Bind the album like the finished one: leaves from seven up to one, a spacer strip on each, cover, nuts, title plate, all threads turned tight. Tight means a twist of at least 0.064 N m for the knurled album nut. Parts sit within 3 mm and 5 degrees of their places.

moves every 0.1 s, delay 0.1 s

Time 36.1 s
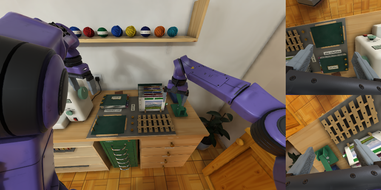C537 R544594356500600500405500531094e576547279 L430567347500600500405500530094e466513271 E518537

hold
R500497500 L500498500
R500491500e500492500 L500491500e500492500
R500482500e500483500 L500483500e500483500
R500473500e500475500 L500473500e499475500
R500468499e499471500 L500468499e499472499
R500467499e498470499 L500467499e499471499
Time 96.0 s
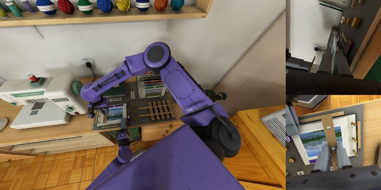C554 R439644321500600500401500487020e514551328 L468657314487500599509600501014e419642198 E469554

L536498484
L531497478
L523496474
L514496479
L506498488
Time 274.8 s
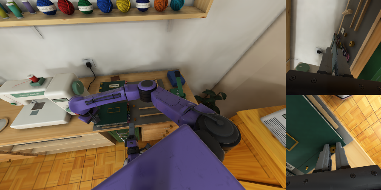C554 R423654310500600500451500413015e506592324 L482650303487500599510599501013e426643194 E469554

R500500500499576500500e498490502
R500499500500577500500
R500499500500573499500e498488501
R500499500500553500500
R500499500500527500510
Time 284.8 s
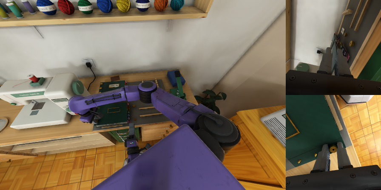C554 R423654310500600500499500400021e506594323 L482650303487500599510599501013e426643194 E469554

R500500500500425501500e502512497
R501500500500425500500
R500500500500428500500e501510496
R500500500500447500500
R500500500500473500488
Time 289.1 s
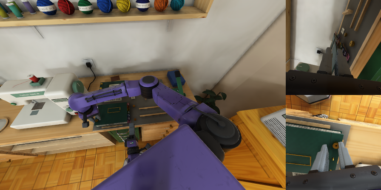C554 R426649311500600500412500453026e508587327 L482650303488500599510599501013e426643194 E469554

R554499531500477500500e553504526
R558501533500475499500e558506523
R559501533500474499500e560506519
R560502533500474499500e561505515
R560502533500474499500e563504511
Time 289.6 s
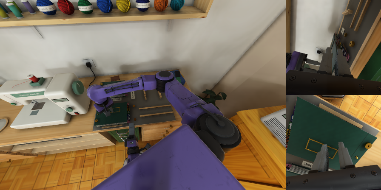C554 R446647323499600500430500429026e529588337 L482650303488500599510599501013e426643194 E469554

R560502534500474499500e560505506
R559502534500474499500e561504502
R559503533500474499500e559503498
R556506531500475499500e555502495
R545514525500480499500
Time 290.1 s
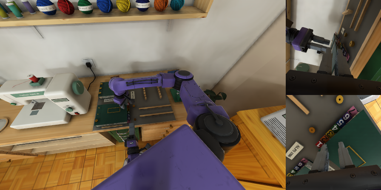C554 R469648336500600500459500409026e553590339 L482650303488500599510599501013e426643194 E469554

R532522518500486499500
R518522510500492500500
R509518505
hold
R501505501
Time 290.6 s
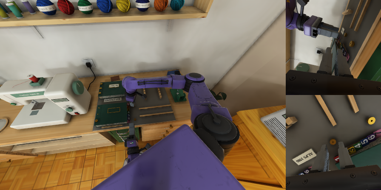C554 R482655343500600500478500402026e565592337 L482650303488500599510599501013e426643193 E469554

R500502500
hold
hold
hold
R500505499
R500511499
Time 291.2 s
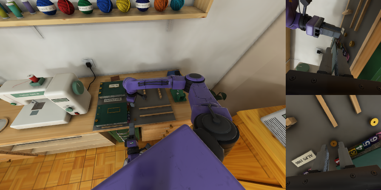C554 R482656343500600500478500402026e566593337 L482650303487500599510599501013e426643194 E469554

R500518499e498511497
R500521499
R500519499
R500513500
hold
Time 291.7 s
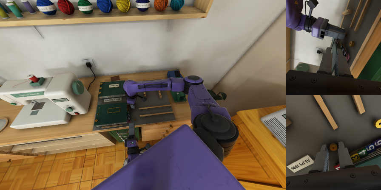C554 R482662343500600500478500402026e565596336 L482650303487500599510599501013e426643194 E469554

hold
hold
hold
R500500500500500500483
hold
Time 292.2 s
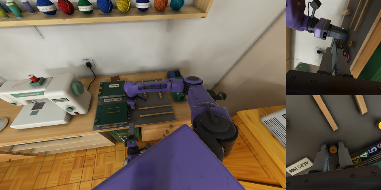C554 R482664343500600500478500402026e565597336 L482650303487500599510599501013e426643194 E469554

hold
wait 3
R500494500
R500486500
R497471499500498500500
R494459497500496500500e495483506
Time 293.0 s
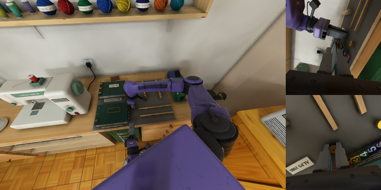C554 R482663343500600500478500402015e565596336 L482650303487500599510599501013e426643194 E469554

R486455495500492500500e488484507
R479460492500488499500e480488507
R470472489500482499500e471494506
R464483487500478500500e464500504
R461491487500475500500
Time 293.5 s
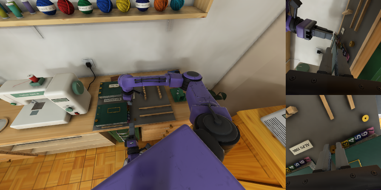C554 R476648341500600500490500401015e560590339 L482650303487500599510599501013e426643194 E469554

R459495486500475500500
R459496486500474500500
R459496485500474501500e458506496
R458496485500474501500
R457497485500474501500
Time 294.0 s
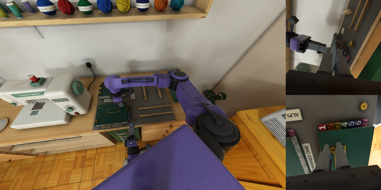C554 R460645335501600500525500403015e544591339 L482650303487500599510599501013e426643194 E469554

R452499483500474501500e452506488
R448501482500474501500e448506484
R443503480500475501500e444505479
R440504479500475501500e442505473
R442505479501476501500e445503470
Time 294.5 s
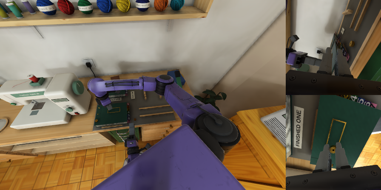C554 R441645329501600499557499418015e524593334 L482650303487500599510599501013e426643194 E469554

R448505481501479501500e450501469
R463503486501485501500e464500476
R478502492500491501500
R490501496
hold
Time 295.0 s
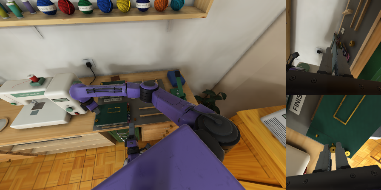C554 R423646322501600500577500436015e507594324 L482650303487500599510599501013e426643194 E469554

hold
hold
hold
R500504500
R500508500
R500513500
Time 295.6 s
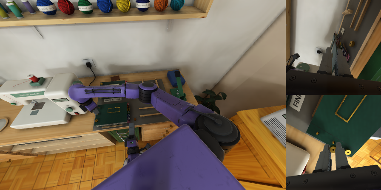C554 R422647322500600500577500437015e506594323 L482650303487500599510599501013e426643194 E469554

R499516500
R499516500
R500514500
R500510500
R500507500
